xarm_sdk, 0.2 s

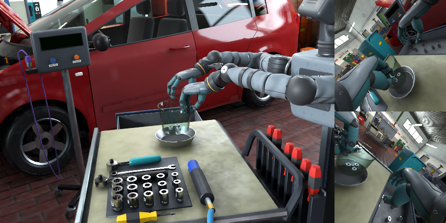R 334 -475 260, 36 -9 -93, 90 -24 37, 41, tips 15 19 124, 21 75 125, 4 75 125, -13 76 122, -27 77 109. L 399 -308 266, 16 -27 -95, -40 86 -31, 0, tips 17 -38 124, 22 -55 126, 4 -48 123, -12 -49 122, -27 -51 109. Camera 1063 644 687, -48 -81 -34, -85 53 -6
right.set_servo_cartesian([333.6, -474.7, 260.3, 158.3, -0.3, 75.1])
right.set_gripper_position(366)
right.move_thumb(14.9, 18.7, 124.1)
right.move_index(20.8, 75.0, 125.4)
right.move_middle(3.8, 75.0, 125.3)
right.move_ring(-12.8, 75.9, 121.7)
right.move_little(-27.4, 77.4, 109.1)
left.set_servo_cartesian([398.6, -307.8, 266.3, -161.8, 1.6, -154.3])
left.set_gripper_position(0)
left.move_thumb(16.5, -37.9, 124.0)
left.move_index(21.6, -55.4, 125.7)
left.move_middle(4.2, -47.9, 123.2)
left.move_ring(-12.1, -48.6, 121.9)
left.move_little(-27.0, -51.4, 109.3)

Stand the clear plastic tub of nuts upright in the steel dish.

right.set_servo_cartesian([333.8, -474.3, 260.2, 158.3, -0.4, 75.2])
right.set_gripper_position(371)
right.move_thumb(15.1, 19.0, 124.1)
right.move_index(20.8, 74.5, 125.5)
right.move_middle(3.8, 75.1, 125.4)
right.move_ring(-12.8, 75.2, 121.7)
right.move_little(-27.3, 77.6, 109.1)
left.set_servo_cartesian([398.9, -311.0, 266.0, -161.4, 1.6, -154.5])
left.move_thumb(15.3, -54.3, 117.9)
left.move_index(20.5, -44.1, 120.9)
left.move_middle(4.3, -47.3, 122.5)
left.move_ring(-11.7, -46.4, 120.8)
left.move_little(-26.5, -50.0, 108.8)
